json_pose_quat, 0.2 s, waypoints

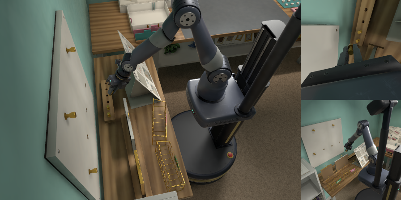R 580 -77 213, 48 -2 -87, -79 -44 -43, 16. Base. Camera 525 661 1136, -12 -57 -81, -98 20 0
{"arm": {"position": [0.580, -0.077, 0.213], "rotation": [0.123, -0.819, 0.517, -0.218], "gripper": 0.016}, "base": [0.000, 0.000, 0.000]}

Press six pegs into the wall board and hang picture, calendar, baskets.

{"arm": {"position": [0.553, 0.007, 0.255], "rotation": [0.193, -0.793, 0.475, -0.329], "gripper": 0.000}}
